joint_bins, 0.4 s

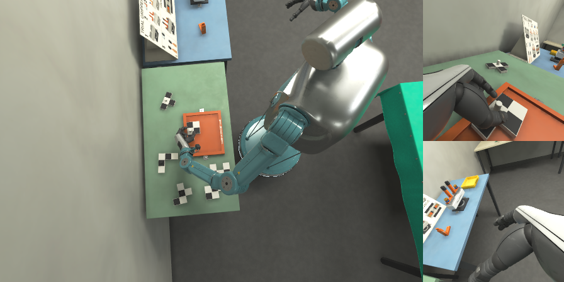R joints -28 18 44 143 50 -76 73, 319 -371 247, 51 63 -59, 54 -77 -35, 96, tips 15 -12 123, 21 106 124, 4 106 125. L joints 7 53 -32 65 -30 37 133, 414 359 36, 8 -80 -60, -99 -11 1, 20, tips 15 -22 124, 15 -71 126, 7 -43 71. Torso joints 408. Base. Camera 97 578 1399, 14 -17 -98, -82 -58 -1

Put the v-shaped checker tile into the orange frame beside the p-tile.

128 128 128 128 128 128 128 255 128 128 128 128 128 128 128 128 128 118 144 131 153 134 114 139 52 128 128 128 128 128 128 127 129 129 128 128 128 128
